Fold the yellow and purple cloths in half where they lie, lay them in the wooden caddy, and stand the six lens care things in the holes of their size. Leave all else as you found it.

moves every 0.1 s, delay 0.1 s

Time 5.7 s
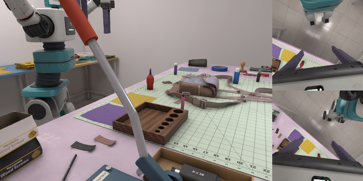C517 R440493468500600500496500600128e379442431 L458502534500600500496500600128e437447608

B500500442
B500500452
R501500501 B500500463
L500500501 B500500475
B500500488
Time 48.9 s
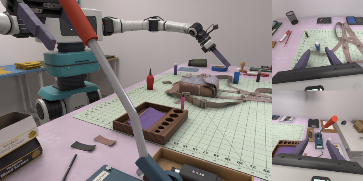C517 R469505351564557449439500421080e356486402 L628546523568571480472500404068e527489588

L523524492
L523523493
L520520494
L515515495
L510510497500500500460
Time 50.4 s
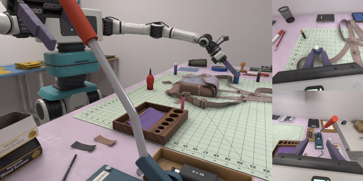C517 R470505351564557450439500421080e356486402 L641559519568571480472500404026e530498568

L496458496
L494446492500502500500
L490439488500503500500
L485439483500504500500e498472504
L476448472500506500500e497475503
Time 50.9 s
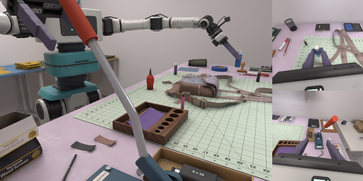C517 R470505351564557449439500421080e356486402 L637528513567570477468500405026e530484572

L466461461500509500500e498481502
L460478453500511500500e498489502
L456491448500513501500e498493499
L454497446500513501500
L454498446500513501500
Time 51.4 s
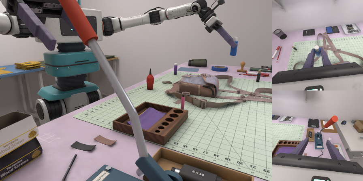C517 R470505351564557449439500421080e356486402 L615517488561571464449500414026e529478571

L454498447500513500500
L453498447500513500500
L453498447499513500500
L453498447499513501500e498494477
L454498448500513501500
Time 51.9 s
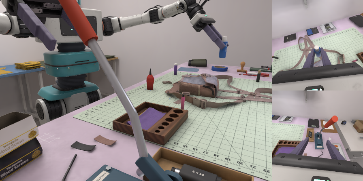C517 R470505351564557449438500421080e356486402 L592516461552571452432500427026e529477564

L453497448500513500500
L453498448500513500500
L453498448500513500500
L454497448499513500500
L454497448499513500500
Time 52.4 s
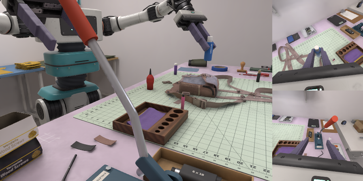C517 R470505351564557449438500421080e356486402 L566514432538571441416500446026e526475547

L453497448500512500500e482497460
L453499449500512500500
L455507450499512500500
L459522455499511500500
L469540465499509499500
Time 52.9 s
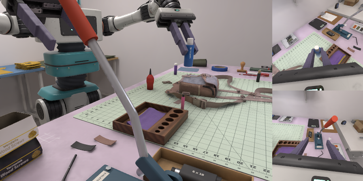C517 R470505351564557449438500421080e356486402 L538518401522571433405500469026e514478520

L479554476499506499500
L487558485499504500500
L492554491
L495542495500501500500
L498529498
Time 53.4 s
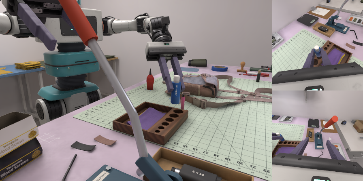C517 R470505351564557449439500421080e356486402 L531545393517571431403500476026e510491514

L500514500
L500504501
hold
hold
L500502500
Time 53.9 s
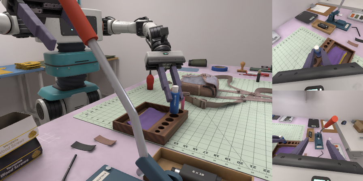C517 R470505351564557450439500421080e356486402 L531550392517571432403500476026e510495513

L501504500
L501507500
L500509500
L500512500
L500513500
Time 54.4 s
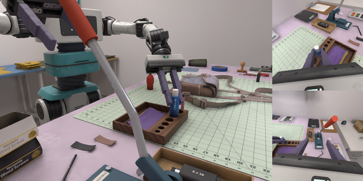C517 R470505351564557450439500421080e356486402 L531554392517571432403500476026e509497513

L500511500
L500509500
hold
hold
hold
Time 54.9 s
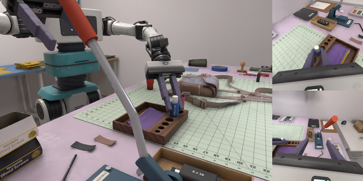C517 R470505351564557450439500421080e356486402 L531558392517571432403500476026e509499512

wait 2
R507505507500498500472 L500500500500500500511
R515510516501494501500 L500499502
R524515526501490502500e511501498 L499492508
R531519534501487502500e513501498 L497483516
R537523541501485502500e521504497 L494476524
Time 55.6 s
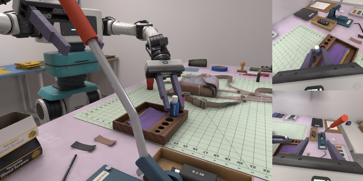C517 R477510359568559457448499415070e360487402 L531555395517571431403500476037e513496516

R540526545502483503500e526506497 L493473529500501500540
R542527547502482503500e530506498 L490471536499503500540
R541527547501482503500e532508499 L487471542498504500522
R541526547501483503500e533508502 L484471548497506500500
R540525546501483503500 L481471553496508500500e519487558
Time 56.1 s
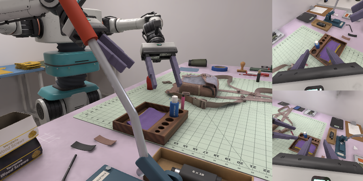C517 R497523382574564480474499403052e373490401 L526542411516569429402501479077e523486533

R540526546500482503500 L480473555496509500500e514487560
R540525546500482503500 L480471554496509500500
R539528546500483503500 L480474555496509501500
R539526544500484503500 L481473554496509501500
R535526538500486502500 L482475550496509500500
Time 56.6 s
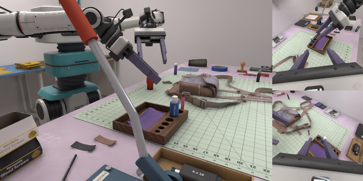C517 R520538407572569505508500400052e396495405 L516526441505562422400500493080e530481567

R531524529500490501500 L483478543497508500500
R524521517499494501500 L487483532498506501500e491499535
R517516508 L491489521499504501500
R509508503 L495494510499503500500
R502503500 L499498503
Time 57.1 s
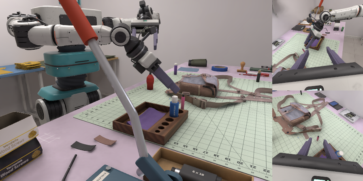C517 R535550422568571517525500403052e415502415 L508515462496557418400500505080e526482591

L500500500
hold
R501501500
R507507501
R514513502
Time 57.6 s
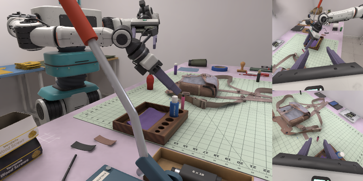C517 R536551422568571517524499403052e416503416 L507515463495557418400500506080e526482591

R518517503
R518518503
R515515503
R511510502500500500460
R506506501500500500460
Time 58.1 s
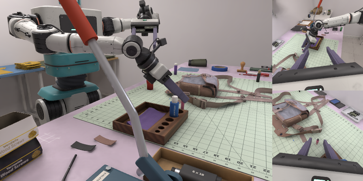C517 R545559423568571517525500403052e426507426 L508515463495557418400500506080e526482591

R501502500500500500460
R500500500500501499460
R500500499500501500473
hold
hold
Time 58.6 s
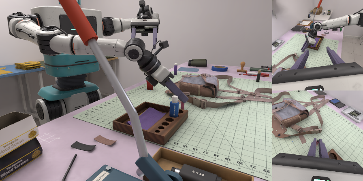C517 R545561423568571517524500403012e426507426 L507515463495557418400500506080e526482591

hold
R500498500
R500487500
R499474498
R496460493500502500500
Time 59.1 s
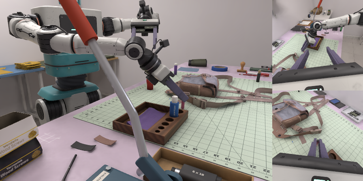C517 R546557423568571517524500403010e425504425 L508515463495557418400500506080e526482591

R493449487500503500500
R486448475500506500500
R480453464500510500500
R474469451500513500500
R470484443500515500500
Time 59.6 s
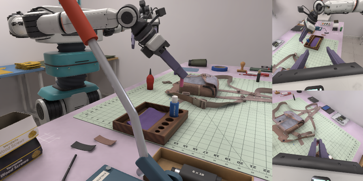C517 R540533412570571509514499401010e419493418 L508515463495557418400500506080e526482591

R468492439501517500500
R468496439500517500500
R470510444500515500500
R473525450500514500500
R480540463500511500500
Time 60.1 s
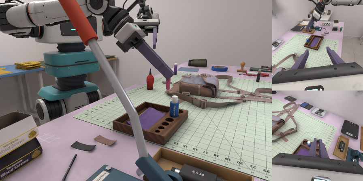C517 R523530380570571489484500401010e404490409 L507515463495557418400500506080e526482591

R488546477499506500500
R494540489499503500500
R498527495
R499514499
hold
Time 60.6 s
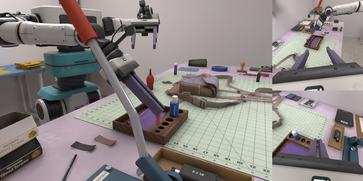C517 R517550368568571481473500404010e400499407 L508515463495557418400500506080e526482591

hold
hold
hold
R500502499
R500504499
R500507499
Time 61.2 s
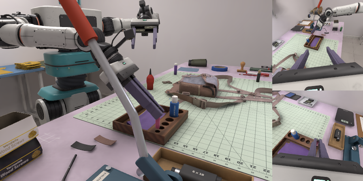C517 R516552368568571481473500404010e400500407 L507515463495557418400500506080e526482591

R501509500
R501511500
R500513500
R499512500
R500509500
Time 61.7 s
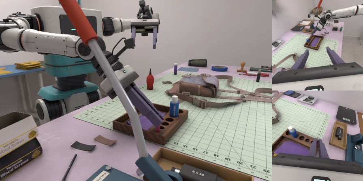C517 R516558368568571481473500404010e401503408 L508515463495557418400500506080e526482591

hold
hold
R500500500
hold
R500500500500500500510
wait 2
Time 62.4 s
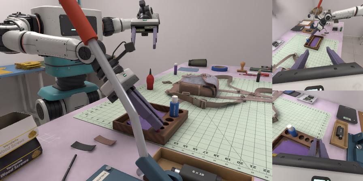C517 R517559368568571481473500404012e401504408 L508515463495557418400500506080e526482591

hold
R498499500
R492493502
R485484505
R478476512500499499500
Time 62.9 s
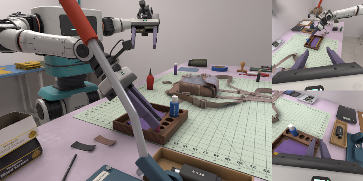C517 R514557369568571480473499404020e399503407 L508515463495557418400500506080e526482591

R473471521500497499540
R472470534500494498540e457483490
R474470545500491497540
R474471550500490496540
R474471551500490496540
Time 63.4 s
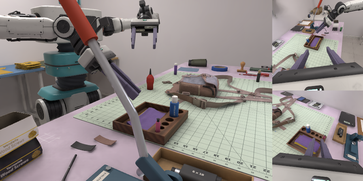C517 R500541385573567486482499402035e378495401 L507515463495557418400500507080e526482591

R474471551500490496534
R475471552500490497500
R475470552500489496500e471492503
R474471550501489496500e474491505
R476474546501490497500e478491505
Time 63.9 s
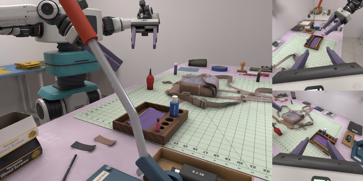C517 R484523416580560501502499400080e356490402 L507515463495557418400500507080e526482591

R480478540501492498500
R486482530501494498500
R490488520501495498500
R495494510
hold
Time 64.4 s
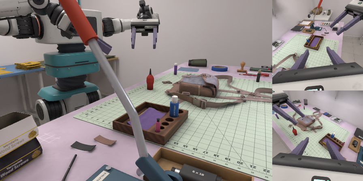C517 R476515430581557509511500401080e350489404 L508515463495557418400500506080e526483591

hold
hold
B500500499
B504500492
B512500478
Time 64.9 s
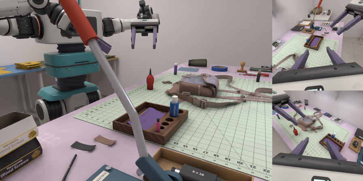C517 R476515430581557509511500401080e350489404 L507515462495557418400500507080e526483591

B522499462
R500502498 L500501497 B529499449
B534498439
R499500499 B537498433
B538497431
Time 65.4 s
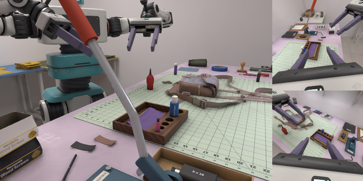C517 R466515408582557494493500400080e339489404 L503515434480557420403500525080e542483562

B536498434
B532498441
B527499451
B520499464
R501500501 B511499479
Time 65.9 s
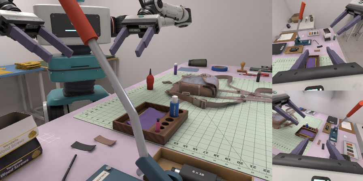C517 R447515381578557476470500404080e321489409 L489515398462557428411500547080e558483508

hold
R501499502 L501499502
hold
hold
hold
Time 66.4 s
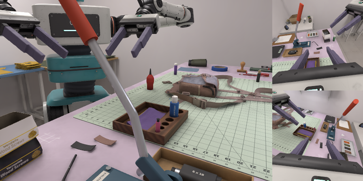C517 R446515381578557475469500405080e320489409 L488515397461557428412500547080e558483507

hold
hold
hold
L510501505500497500476
L522503511500493500500
L536504517500489500500
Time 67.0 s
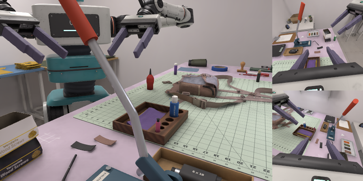C517 R446515380578557475469500405080e320489409 L493515399465557426410500543070e559484511

L547507522501486500500
L555508526501483500500
L561508528501482500500
L563508529501481499500
L563508530501481499500
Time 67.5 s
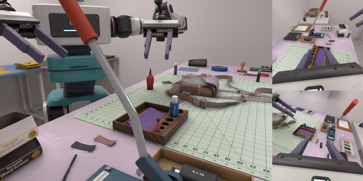C517 R446515381578557475469500405080e320489409 L520519412487558419401500516056e557491533

L562509531501481500500e481517543
L562508531501481500500
L563508531501480500500
L563509532501480500500
L563508532501481499500e484510522
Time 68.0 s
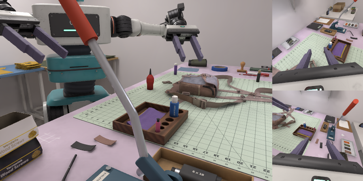C517 R446515381578557475469500405080e320489409 L555524430516559421402499480056e547499555

L563508532501481499500e487509516
L562509533500480500500e488507513
L561509535500479500500
L559509538501479500500
L557509541501478500500e493504507
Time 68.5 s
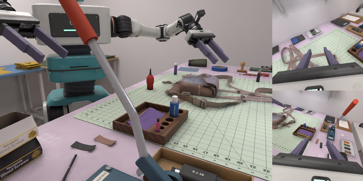C517 R446515381578557475469500405080e320488409 L589528449544559432416500445056e540503565

L554509545501477500500
L552510549500476500500
L550511551501475500500e496502504
L548511552501474500500e499503501
L547510552500474500500e502501498
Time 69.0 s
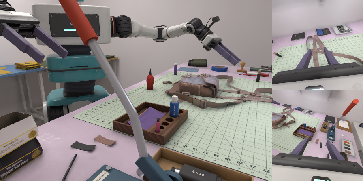C517 R446515381578557475469500405080e320489409 L620535479570560462453500412056e536505569

L547510553500474500500e505500495
L546511554501475500500e507499493
L545511553501475500500e511496489
L544510552500474501500e515495484
L543511551500475501500e517496480
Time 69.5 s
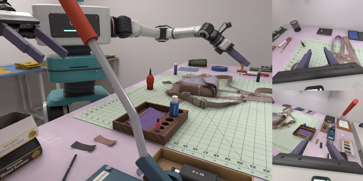C517 R446515381578557475469500405080e320489409 L643540506579561495494500400056e539504566

L540511543500480500500
L535512534501485499500
L528513521501491499500
L520512509500496500500
L511507502
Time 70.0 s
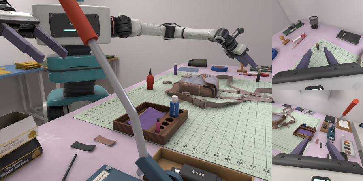C517 R446515381578557475469500405080e320489409 L662547525576562519524500403056e547501555

hold
hold
hold
L510509501
L520518503
